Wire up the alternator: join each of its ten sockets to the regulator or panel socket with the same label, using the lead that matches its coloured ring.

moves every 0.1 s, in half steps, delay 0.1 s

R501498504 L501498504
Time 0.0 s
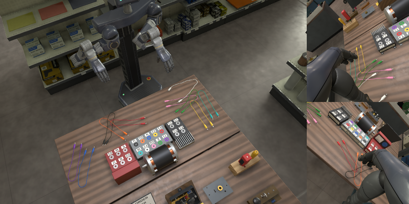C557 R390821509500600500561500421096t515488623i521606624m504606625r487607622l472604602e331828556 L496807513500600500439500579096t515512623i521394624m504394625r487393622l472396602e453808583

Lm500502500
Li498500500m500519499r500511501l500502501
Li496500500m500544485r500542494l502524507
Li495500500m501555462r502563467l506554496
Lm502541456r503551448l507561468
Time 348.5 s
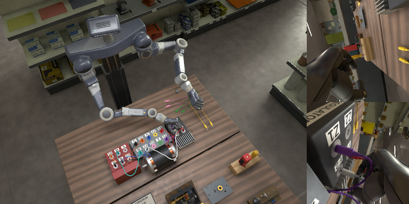C557 R520875418541550424588500548000t518536607i519554609m506543574r490541566l478539559e401830434 L564848459584553490512500599014t517474607i517433607m506457574r490460566l479461559e527813567

Rt500503497i501495497
R498500500t502512493i503488492m500500497r500500498l501500498
R498502500t502519487i504481486r500500497
R496504503t503520487i505481486m500500497l501500497
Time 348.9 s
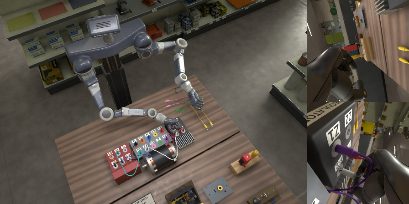C557 R520875418541550424588500548000t518537606i519553608m507543572r490541564l479539558e401830434 L564848459584553490512500599014t517474607i517433607m506457574r490460566l479461559e527813567

R494510503m500500497r500500497
R492514501m500500497r500500497l501500498
R492518501m500500497l501500498
R492522501m500500497r500500497l500500498
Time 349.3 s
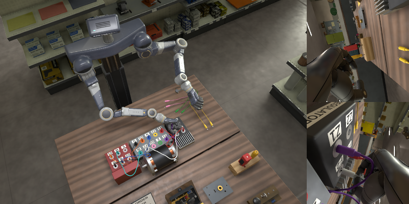C557 R519876418542549424588499548000t517538605i519553608m507544568r490540561l479540555e400831435 L564848459584553490512500599014t517474607i517433607m506457574r490460566l479461559e527813567

R492526501
R492528499m500500497r500501497l500500498
R492528497
R490528497501502504500e501504504
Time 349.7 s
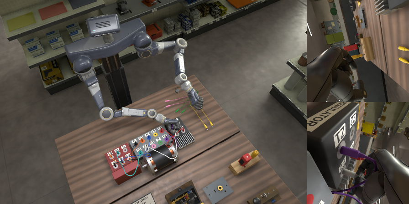C557 R520877418542549424588499548000t516538605i519553608m507544565r490541558l479540553e400833435 L564848459584553490512500599014t517474607i517433607m506457574r490460566l479461559e527813567

R488528498i505480485m500501498r500501498l500501499e501504504
Re499508506
hold
Rr499501499l500501499
hold
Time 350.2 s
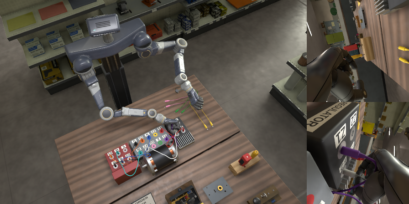C557 R520877418542549424588499548000t516538605i519554608m507545563r490542556l478541552e401832435 L564848459584553490512500599014t517474607i517433607m506457574r490460566l479461559e527813567

Le486532500
Le472564500
Le463576495
Le458574490
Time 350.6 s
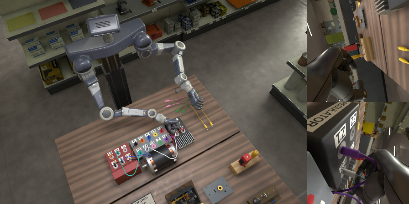C557 R520877418542549424588499548000t516538605i519554608m507545563r490542556l478541551e401832435 L564848459584553490512500599014t517474607i517433607m506457574r490460566l479461559e522824567

Le455572484
Le455570480
Le452566474
Le451562470
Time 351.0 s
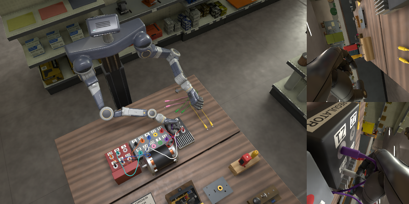C557 R520877418542549424588499548000t516538605i519554608m507545563r490542556l478541551e401832435 L564848459584553490512500599014t517474607i517433607m506457574r490460566l479461559e512839563

Le451556466
Le450552463
Le459538467
hold
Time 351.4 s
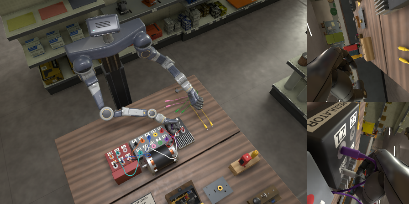C557 R520877418542549424588499548000t516538605i519554608m507545563r490542556l478541551e401832435 L564848459584553490512500599014t517474607i517433607m506457574r490460566l479461559e502850555

hold
hold
R494510499 L491504507t500499500
R496494501t505518489i505480486r500501500 L480506515t500496499i501503499m500500499r500500499l500500499
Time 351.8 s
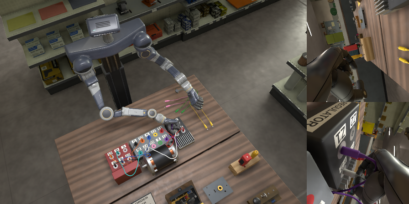C557 R520877418541550424588500547000t516538605i519553608m507545563r490542556l478541551e401831435 L563849460584553490512500599014t517474607i517433607m506457574r490460566l479461559e500851556

R496488503t503512494i503487491m500500502r500500502l500499501 L471508522501494510500t500499500i500501500m499500500r500499500l501500500
R496490501t501500499i500502497m500499507r500498506l501499503 L462508530503488522500t500496499i501504499m500500499r500500499l500500499
R496490501t500491500i498513500l501498507 L457510536501480534500t500501500i500500501m500500501r500500501l500500501
R496488503t499488501i498515500r500498507 L455514539500474542500
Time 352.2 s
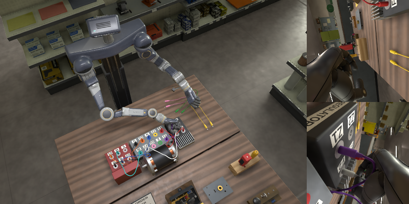C557 R519876418540550424588500547000t518536605i519557607m507544569r490541561l478540554e401830434 L556852466576565497503500600010t518471606i518435607m506457574r490460566l478461559e496854555

R496490503t499488502i498513501m500500502 L457522538499470549500t500501501
R498490502t500495501i500504500m499500505l500500502 L461528536497470549500
R495476509r500500502l500500502 L464534533493472549500
R488458518i500499500 L468540531491472548500
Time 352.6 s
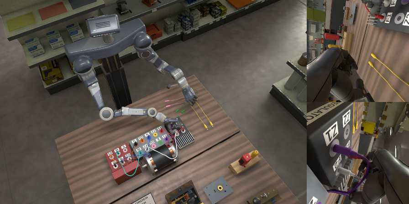C557 R519873419541550424588500547015t517526607i517568608m506543574r490540565l478539559e401829433 L547859474546588508481501598011t517472607i518434608m506457575r490460566l478461560e493856553

R478436527500504500500e489476479 L474548528489470548500
R466418531500510498500e489474477 L477552525486470546500
R442416520500516500500 L485558522482472545500
R417424501500520500500 L490562518480472543500
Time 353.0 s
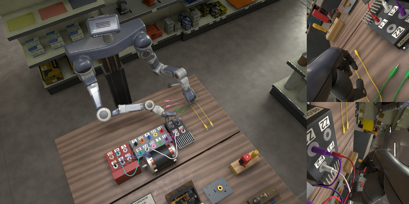C557 R512857424536550421591500541015t517526606i517568608m506543574r490540566l478539560e397824428 L541871479511599504460500592011t518472607i518434608m506457575r490460566l478461560e484859551

R400446478500522500500 L495564511478472544500
R389470457500522500500e420506479 L497564508476472542500
R385488445500522500500e411508484 L499560508473472540500
R387496443500522500500e406512495 L501554508473472536500
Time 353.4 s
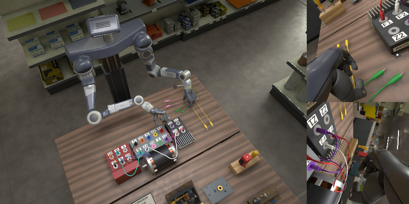C557 R489849417524550417596500527015t517526607i517568608m506543574r490540566l478539560e379825423 L540885480479597485441500581011t518472607i518434608m506457575r490460566l478461560e475862548

R387500443500522502500e406514503 L501542508476476528500
R387500441500522502500e406510507 L501530506483484521500
R389502441500524500500e405508513 L499516504491492509500
R389500441500524500500e406502519 L498504502
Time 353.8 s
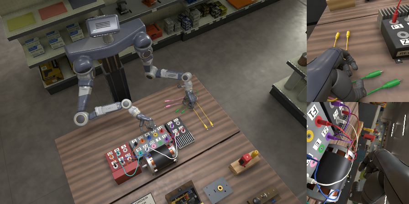C557 R464849404510550414599500511015t517526607i517568608m506543574r490540566l478539560e358828425 L540891481467589469431500573011t517472607i518434608m506457575r490460566l478461560e471863547

R389498441500522500500e409498525 L498500500500500500500
R389500441500522502500e409494529
R389500443500522502500e414490532
R389498443500522500500e418486536
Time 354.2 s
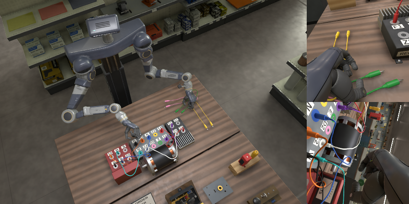C557 R439849391496550414600500495015t517526607i517568608m506543574r490540566l478539560e338826432 L540892481467589469431500573011t517472607i518434608m506457575r490460566l478461560e471863547

R391498443500522500500
R391498443502522500500
R391498443502522500500
R389498443500522500500
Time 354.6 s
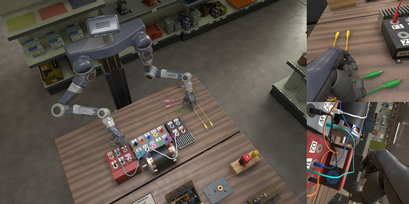C557 R415849378482551416598500479015t517526607i517568608m506543574r490540566l478539560e322823441 L539891481467589469431500573011t517472607i518434608m506457575r490460566l478461560e471863547

R391498443500520500500e449470539
R393498442502520500500e456468532
R400500447502522500500e467476527
R411498454502522500500
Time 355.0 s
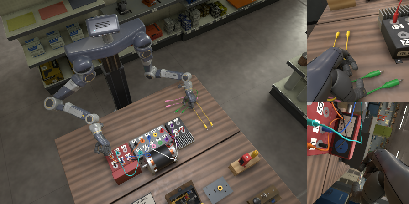C557 R391849366469552421593500464015t517526607i517568608m506543574r490540566l478539560e312817449 L539892481467589469431500573011t517472607i518434608m506457575r490460566l478461560e471863547

R431496465502516500500
R452498476500512500500
R474498487
R494498497500502500500
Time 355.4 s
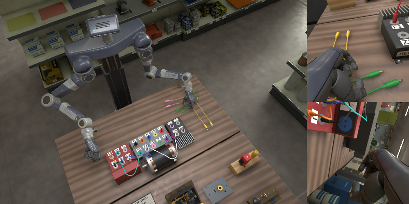C557 R379848360462553424589500455015t517526607i517568608m506543574r490540566l478539560e310815452 L539891481467589469431500573011t517472607i518434608m506457575r490460566l478461560e471863547

R500498502
hold
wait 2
R501500504
R503500504 L501500504
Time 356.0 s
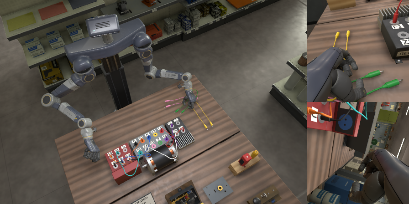C557 R379848360462553424589500455015t517526607i517568608m506543574r490540566l478539560e310815452 L539891481467589469431500573011t517472607i518434608m506457575r490460566l478461560e471863547

hold
hold
hold
L479502481500504500500t500499500i500501500
L462506463500508500500
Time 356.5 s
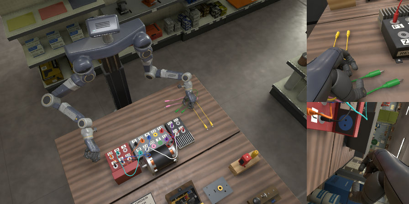C557 R380848361462553424589500455015t517526607i517568608m506543574r490540566l478539560e310815452 L538892479466589469432500573011t518472607i518434608m506457575r490460566l478461560e470863546

L470514472
L489522491
L498528500
L500526502
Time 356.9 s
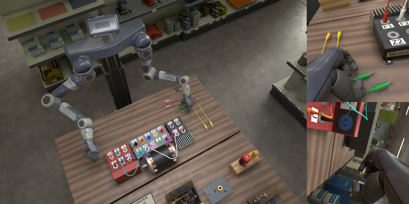C557 R380849360462553424589500455015t517526607i517568608m506543574r490540566l478539560e310815452 L534895475466589470434500575010t518471607i518435608m506457575r490460566l478461560e467863545

L498516500
L496508499t500496500i500504500
L496506499i500505500
L498510500i500505500
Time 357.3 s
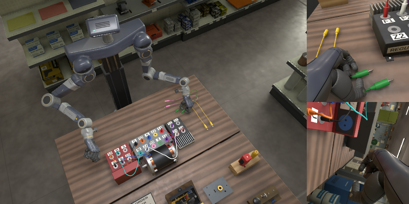C557 R380849360462553424589500455015t517526607i517568608m506543574r490540566l478539560e310815452 L534899475466589470434500575007t518469607i518437608m506457575r490460566l478461560e466863544

Lt500497500i501505500
Li501505500
Li500503500
Lt500497497i501505497m500500499r500500499l501500499
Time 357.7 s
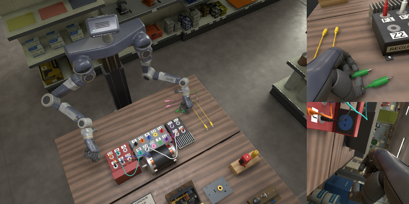C557 R379848361462553424589500455015t517526607i517568608m506543574r490540566l478539560e310815452 L533900475466589470434500575002t518467607i519442609m506457575r490460566l478461560e466863544

Lt500491495i501509495m500500497r500500497l501500497
Lt501487493i503513492
Lt501488494m500500497r500500497l501500497
Li502512494m500500497r500500497l501500497
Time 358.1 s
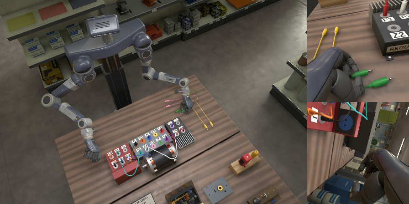C557 R380849360462553424589500455015t517526607i517568608m506543574r490540566l478539560e310815452 L533900475466589470434500575001t518466606i519443607m506457572r490460564l479461557e466863544

L498498502m500500497r500500497
L498482502t501490496i501510495m500500497r500500497l500500498
L496464503t501491496i495508496m500500497r500500497l500500498
L494440501498502500500t502494497i495504498m500500497l500500498
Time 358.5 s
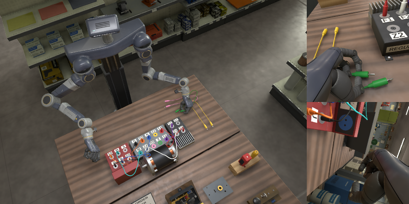C557 R380849360462553424589500455015t517526607i517568608m506543574r490540566l478539560e310815452 L533897475466589470434500575000t516466606i524445607m506457568r490460560l479461554e466864544

L490420499496506503500i498506497m500500497r500499497l500499498
L486398498495510507500m500500497
L477382497493512509500l500499499
L471378496493512509500t501492496i501508496m500499498r499499499l500499499e562486526
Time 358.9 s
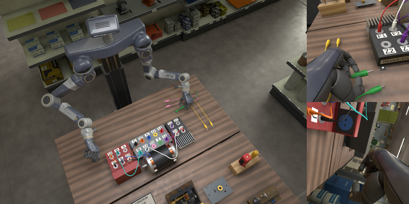C557 R380849360462553424589500455015t517526607i517568608m506543574r490540566l478539560e310815452 L530878474462587470438500578001t517466607i518443608m506457564r490459557l479460552e474862547

L465380493493512509500t501491495i502509495e570480525
L461380493493514509500t501489494i502511494m500499499r499498499l500499499e575476520
L460380491493514509500t502488494e583470513
L460380491493512511500t502487494i503513493e588462508
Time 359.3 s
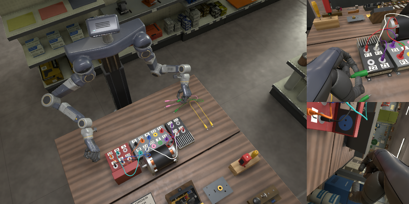C557 R380849360462553424589500455015t517526607i517568608m506543574r490540566l478539560e310815452 L522852473454583470445500584001t517466606i518444608m506455563r490458556l478458551e490857551

L460380491493512511500t502487493
L460382491493512511500
L460382491493514511500
L463380493495514511500e588428482
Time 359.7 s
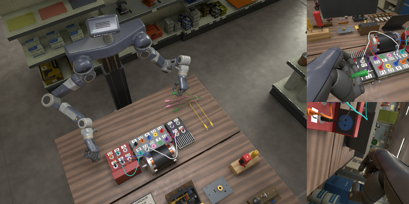C557 R380849360462553424589500455015t517526607i517568608m506543574r490540566l478539560e310815452 L513826470445579471453500588001t517466606i519444608m506455563r490457556l478458551e510846549

L469378494495512511500e584420478
L475376495495510509500e578410481
L482374499495510509500e574394492
L488374502495510509500e561394489
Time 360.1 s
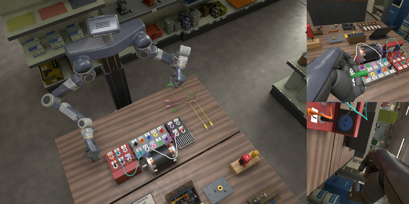C557 R380849360462553424589500455015t517526607i517568608m506543574r490540566l478539560e310815452 L506799469438574474462500592001t517466606i519444608m506455563r490457556l478458551e528825546

L494374503495510509500e547400477
L498374502497510508500e538398483
L499376504497508508500e529390492
L499390504497506506500e518404496
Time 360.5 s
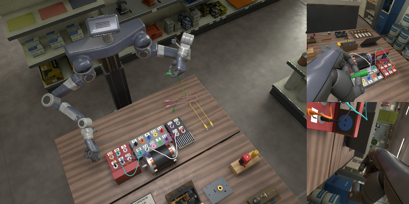C557 R380848360462553424589500455015t517526607i517568608m506543574r490540566l478539560e310815452 L505771469432570478468499595001t517466606i519444608m506455563r490457556l478458551e536801543

L499410504497504505500
L499432504498502502500
L499454504
L498476502
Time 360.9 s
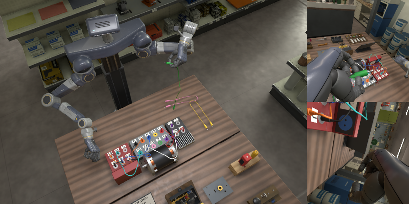C557 R380848361462553424589500455015t517526607i517568608m506543574r490540566l478539560e310815452 L505753470430568479471500596001t517466606i519444608m506455563r490457556l478458551e538788540

L498492502
Lt502489494i502510494
Lt501493496i501507496
Lt501494497i501506497
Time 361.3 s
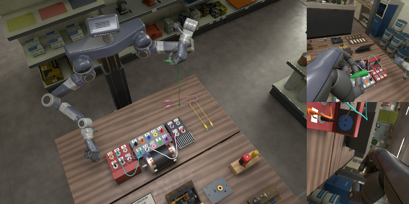C557 R380849360462553424589500455015t517526607i517568608m506543574r490540566l478539560e310815452 L505751470430568479471500596001t517466606i519444608m506455563r490457556l478458551e538787540

hold
hold
hold
hold
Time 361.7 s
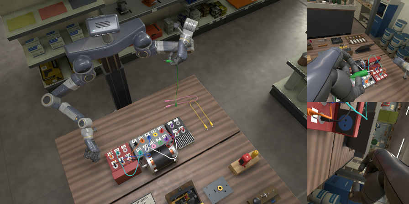C557 R380849360462553424589500455015t517526607i517568608m506543574r490540566l478539560e310815452 L505751470430568479471500596001t517466607i518443608m506455563r490457556l478458551e538787540

hold
hold
hold
hold
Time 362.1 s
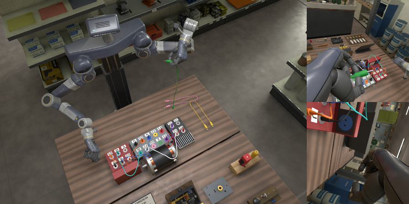C557 R380849360462553424589500455015t517526607i517568608m506543574r490540566l478539560e310815452 L505751470430568479471500596001t517466607i518443608m506455563r490457556l478458551e538787540

hold
hold
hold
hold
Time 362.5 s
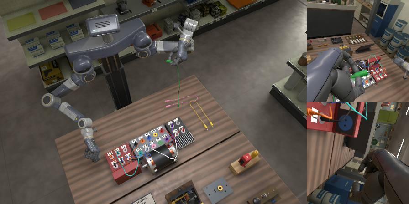C557 R380849360462553424589500455015t517526607i517568608m506543574r490540566l478539560e310815452 L505751470430568479471500596001t517466607i518443608m506455563r490457556l478458551e538787540

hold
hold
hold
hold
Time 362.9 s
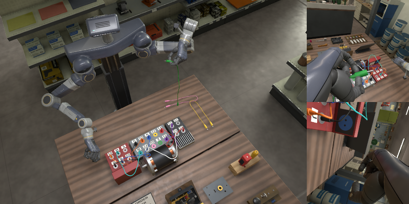C557 R380849360462553424589500455015t517526607i517568608m506543574r490540566l478539560e310815452 L505751470430568479471500596001t517466607i518443608m506455563r490457556l478458551e538787540

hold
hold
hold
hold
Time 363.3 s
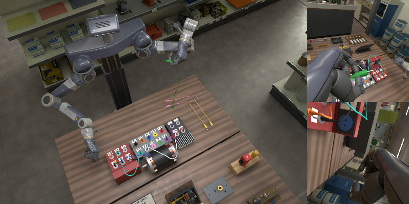C557 R380849360462553424589500455015t517526607i517568608m506543574r490540566l478539560e310815452 L505751470430568479471500596001t517466607i518443608m506455563r490457556l478458551e538787540

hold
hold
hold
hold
